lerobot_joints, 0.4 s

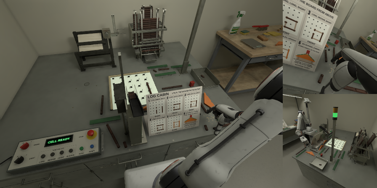R joints 70 30 116 55 47 -123, 373 -411 881, 6 16 -99, 98 -21 2, 93, tips 22 -12 176, 21 143 177, 9 62 105, -14 57 94, -30 56 84. Torso joints 575. Base. Head -12 47. Camera 18 138 1642, 67 -14 -73, -21 -98 0
{"j1.pos": 69.8, "j2.pos": 30.3, "j3.pos": 115.8, "j4.pos": 55.1, "j5.pos": 46.9, "j6.pos": -123.0, "grip.pos": 68, "thumb_x.pos": 21.8, "thumb_y.pos": -12.5, "thumb_z.pos": 175.9, "index_x.pos": 21.5, "index_y.pos": 142.6, "index_z.pos": 177.4, "middle_x.pos": 8.6, "middle_y.pos": 61.7, "middle_z.pos": 105.2, "ring_x.pos": -13.8, "ring_y.pos": 57.0, "ring_z.pos": 93.7, "little_x.pos": -30.0, "little_y.pos": 55.7, "little_z.pos": 84.3, "t1.pos": 575.3, "forward.pos": 0.0, "left.pos": 0.0, "turn_left.pos": 0.0, "pan.pos": -11.9, "tilt.pos": 47.0}

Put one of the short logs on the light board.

{"j1.pos": 69.7, "j2.pos": 33.8, "j3.pos": 115.8, "j4.pos": 55.8, "j5.pos": 46.6, "j6.pos": -123.7, "grip.pos": 52, "thumb_x.pos": 21.8, "thumb_y.pos": -0.5, "thumb_z.pos": 176.2, "index_x.pos": 21.5, "index_y.pos": 119.3, "index_z.pos": 178.0, "middle_x.pos": 8.9, "middle_y.pos": 62.1, "middle_z.pos": 105.0, "ring_x.pos": -13.9, "ring_y.pos": 57.1, "ring_z.pos": 93.9, "little_x.pos": -29.6, "little_y.pos": 55.7, "little_z.pos": 84.2, "t1.pos": 575.3, "forward.pos": 0.0, "left.pos": -0.3, "turn_left.pos": 0.0, "pan.pos": -11.8, "tilt.pos": 46.9}
